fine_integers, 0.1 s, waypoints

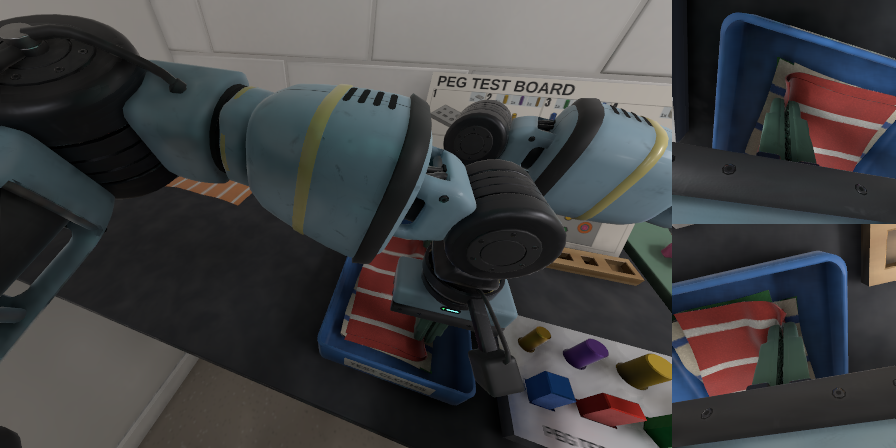R 550 -145 33, 1 1 -100, -19 -98 -1, 2. L 374 -101 34, -1 -2 -100, 18 98 -2, 2. Base. Head 6 43. Camera 230 8 362, 73 7 -68, 10 -100 0
55003,-14454,3259,-31179,3026,-120,227,37430,-10097,3385,-2767,-31250,250,219,0,0,0,984,7522

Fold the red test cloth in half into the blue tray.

54797,-15077,3171,-31095,3039,-104,311,37374,-10492,3096,-2817,-31260,254,307,-5,30,4,913,7513
